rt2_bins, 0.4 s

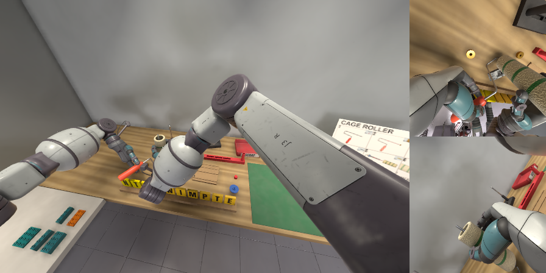R 763 147 971, 89 45 -5, 45 -89 0, 48, tips 23 23 153, 30 92 155, 6 92 155. L 682 258 926, -75 -66 -6, -5 -4 100, 21, tips 21 -36 153, 30 -77 154, 6 -78 154. Base. Camera 204 -11 1450, 78 -10 -62, -13 -99 0

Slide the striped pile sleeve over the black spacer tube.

0 128 128 128 128 128 128 139 127 101 134 128 147 132 128 140 131 128 128 128 128 128 128 243 128 128 128 128 128 128 128 128 128 128 128 128
